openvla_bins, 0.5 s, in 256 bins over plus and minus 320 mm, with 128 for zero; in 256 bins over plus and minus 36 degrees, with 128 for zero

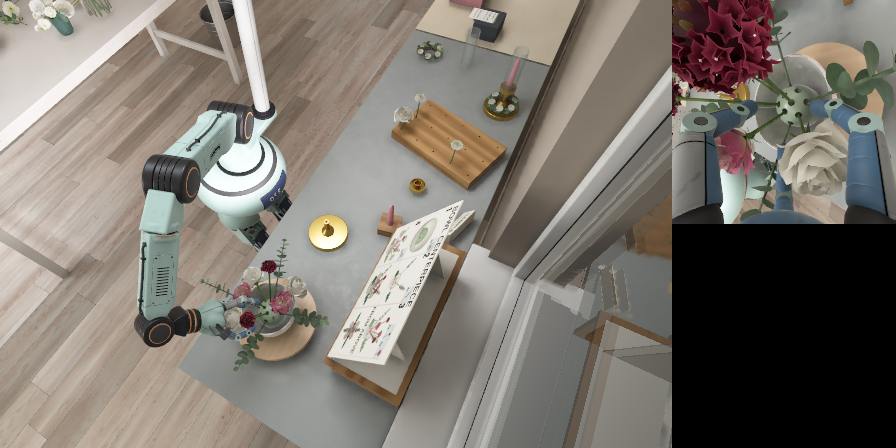R -240 242 1133, 73 0 68, -49 70 52, 67, tips 0 -42 147, 36 21 146, -36 21 146. Base. Camera 1236, -7 -50 -87

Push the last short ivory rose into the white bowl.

122 129 124 128 128 128 151 128 125 128 131 130 128 125 130 128 128 128 128
